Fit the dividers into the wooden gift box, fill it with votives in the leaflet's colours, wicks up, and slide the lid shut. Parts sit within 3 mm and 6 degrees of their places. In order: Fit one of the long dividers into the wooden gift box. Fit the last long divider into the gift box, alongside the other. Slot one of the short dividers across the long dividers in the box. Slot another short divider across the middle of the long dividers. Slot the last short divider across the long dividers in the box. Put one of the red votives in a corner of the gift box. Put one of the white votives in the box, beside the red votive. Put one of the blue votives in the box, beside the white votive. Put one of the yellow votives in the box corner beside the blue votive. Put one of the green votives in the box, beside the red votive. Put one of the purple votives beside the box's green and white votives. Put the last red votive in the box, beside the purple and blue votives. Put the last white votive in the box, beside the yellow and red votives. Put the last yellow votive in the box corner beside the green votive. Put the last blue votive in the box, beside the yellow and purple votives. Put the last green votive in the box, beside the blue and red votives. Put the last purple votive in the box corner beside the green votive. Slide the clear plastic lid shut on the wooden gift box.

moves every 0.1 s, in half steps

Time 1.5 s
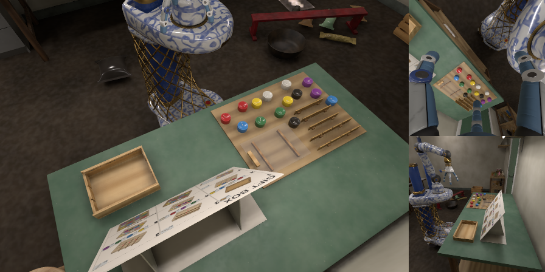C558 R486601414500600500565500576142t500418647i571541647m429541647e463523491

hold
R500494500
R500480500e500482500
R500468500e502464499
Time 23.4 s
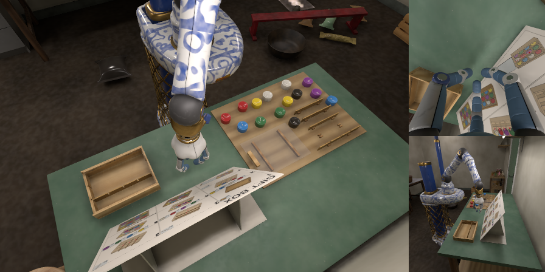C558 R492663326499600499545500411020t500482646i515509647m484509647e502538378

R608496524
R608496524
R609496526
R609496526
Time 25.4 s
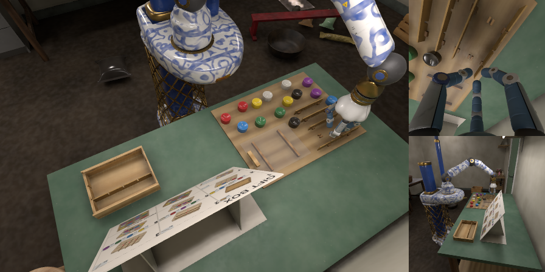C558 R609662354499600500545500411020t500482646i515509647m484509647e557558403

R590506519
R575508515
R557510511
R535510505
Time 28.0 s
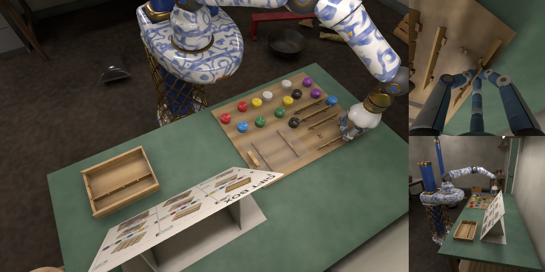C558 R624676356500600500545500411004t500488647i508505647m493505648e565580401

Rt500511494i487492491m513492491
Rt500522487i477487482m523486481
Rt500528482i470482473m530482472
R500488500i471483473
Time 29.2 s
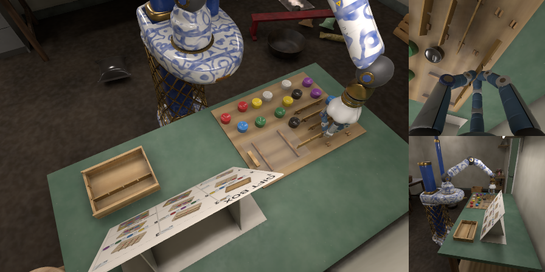C558 R598663352501600499545499411000t500491646i505504645m495504646e555555403

R391492482
R391494482502500501500
R391494482
R391494482
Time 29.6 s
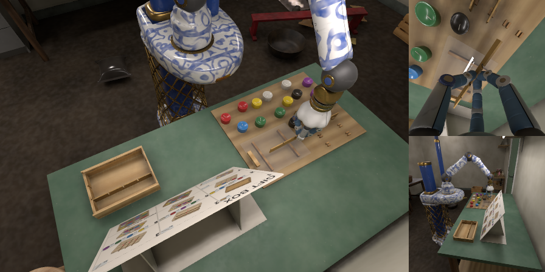C558 R575662348501600500545499411000t500491646i505504645m495504646e545544399

R394494484e458470489
R392496484
R394496484
R393498482
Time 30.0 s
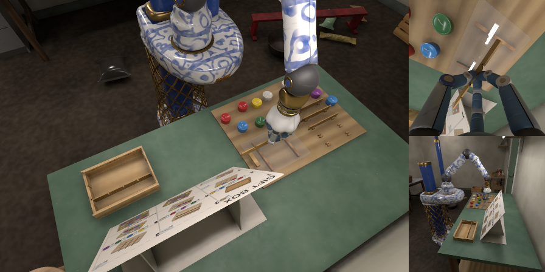C558 R552661344501600500545499411000t500491646i505504645m495504646e534538396

R394498484
R394498484
R392498484
R391500482
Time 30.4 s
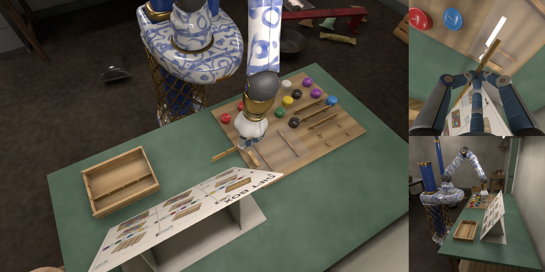C558 R530661340501600499545499411000t500491646i505504645m495504646e523534391

R394500484
R394498484
R394498484
R392500484
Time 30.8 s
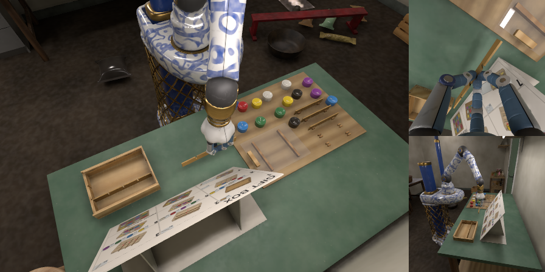C558 R507661336501600499545499411000t500491646i505504645m495504646e511533386

R394500484
R392500484
R394502484e452510478
R394502484
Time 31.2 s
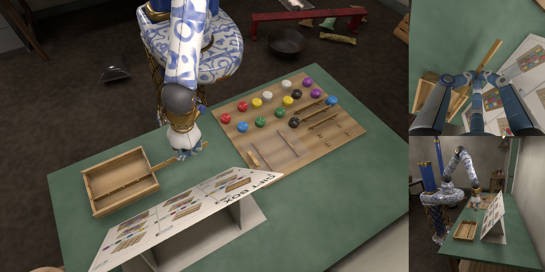C558 R484661332501600499545499411000t500491646i505504645m495504646e499534382

R394502484501500502500
R394502484
R394502484
R394506484
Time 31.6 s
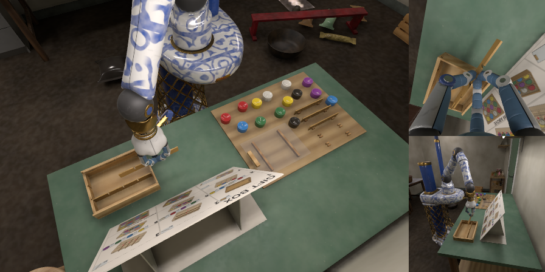C558 R461662328500600500545500411000t500491646i505504645m495504646e487538377

R396506483
R403508485
R411510487
R428514489
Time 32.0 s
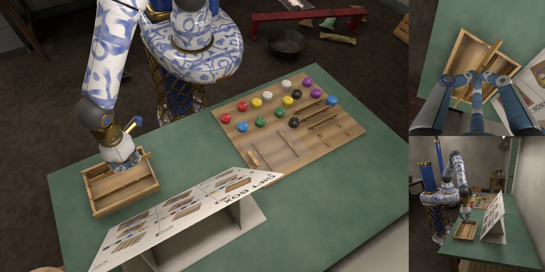C558 R441664324500600500545500411000t500491646i505504645m495504646e475544374

R448516492
R472514495
R487510499
hold
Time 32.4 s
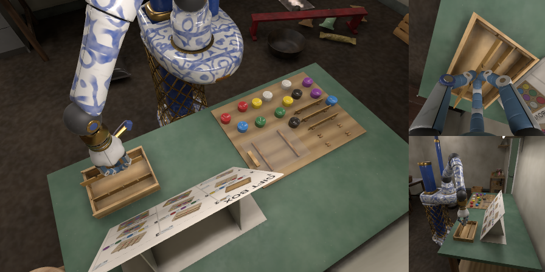C558 R435667323500600499545499411000t500491646i505504645m495504646e470548372

hold
hold
hold
R505504503499500502500
R510506506497500503500
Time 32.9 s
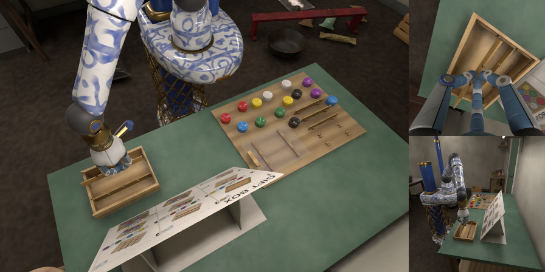C558 R436667323499600499545499411000t500491646i505504645m495504646e470548372

R510508506
R507512502
R504512501
R502508499
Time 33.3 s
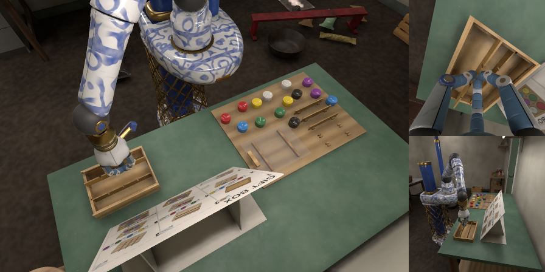C558 R437670324499600498545499411000t500491646i505504645m495504646e471548371

R500506500
R498504501
R498504501
R500506500
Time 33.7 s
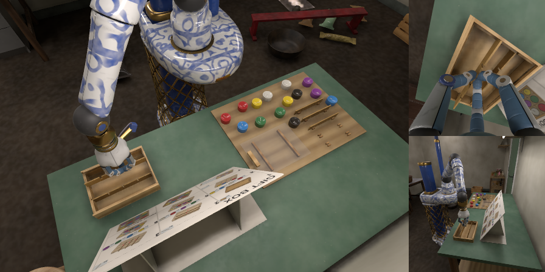C558 R437671324499600498545499411000t500491646i505504645m495504646e470548371

hold
hold
hold
R501496502500502500500
R501492502
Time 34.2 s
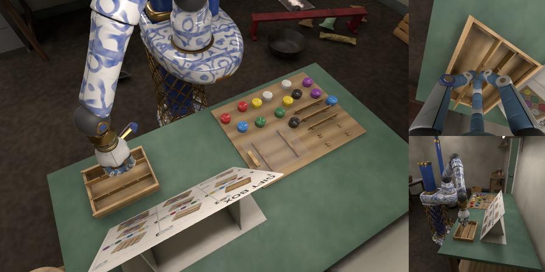C558 R437670324499600498545499410000t500491646i505504645m495504646e471548371

R501492502
hold
R500502500
R500504500
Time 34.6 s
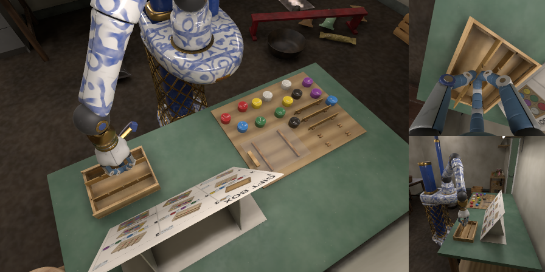C558 R437670324499600498544499410000t500491646i505504645m495504646e471548371

R500506500
hold
R500502500
hold
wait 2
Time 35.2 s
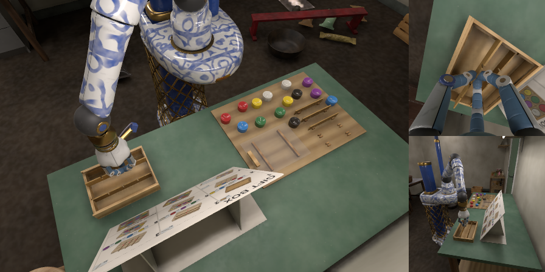C558 R437671324499600498544499410000t500491646i505504645m495504646e471549371

R500508500
R500516500
R500522500
R500524500
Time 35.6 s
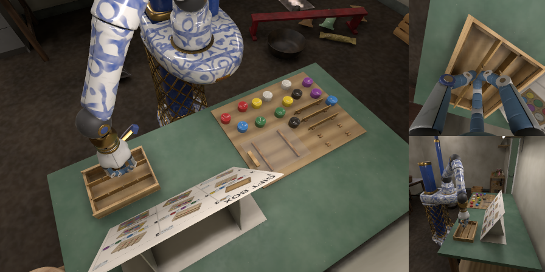C558 R437674324499600498544499410000t500491646i505504645m495504646e470550370

R500520500
R500512500
R500504500
hold
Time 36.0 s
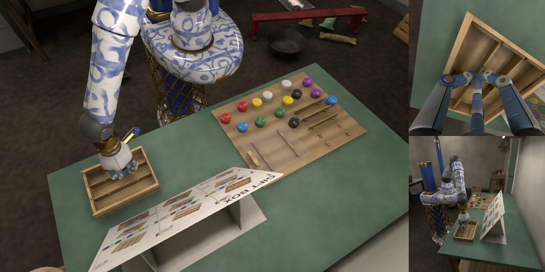C558 R437677324499600498544499410000t500491646i505504645m495504646e469552369

R500500500
hold
Rt500519488i478486482m523486481
Rt500507497i492495495m508495495
Rt500499500i501500500m499500500
Rt500499500i501500500m499500500
Rt500499499i501500499m499500499
Rt500498499i502501499m498501499
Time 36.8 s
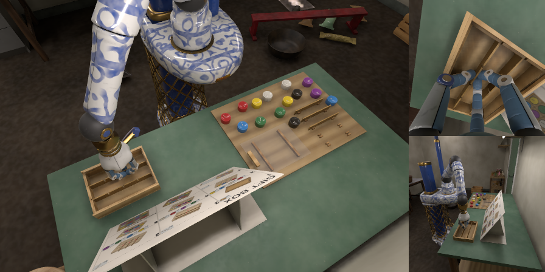C558 R437677324499600498544499410003t500488646i507505646m493505646e469552369

Rt500495500i505503500m494503500
Rt500492500i507503500m492504500
Rt500494501i507503501m492503501
Rt500498501
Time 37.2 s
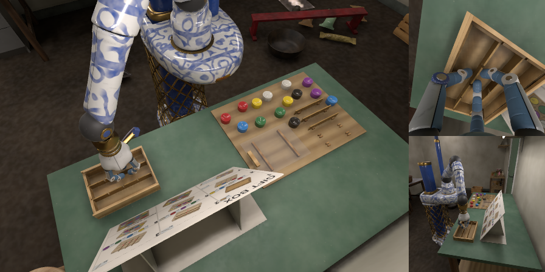C558 R437677324499600498544499410018t500481646i514508646m486509646e469552369

hold
R501500498t500501500m499500500
R501498498
R501486498
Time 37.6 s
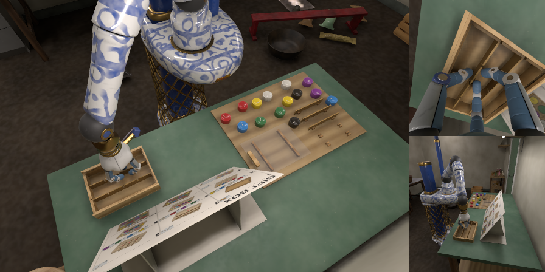C558 R437677324499600498544499410019t500482647i515509646m484509646e469552369

R502472499e514484506
R514458505
R530452512
R561458525
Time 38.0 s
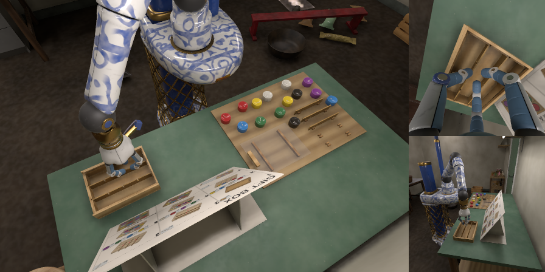C558 R442668326499600497544498410020t500482647i515509646m484509646e473546372

R586472534
R599482537
R604486540
R606488539
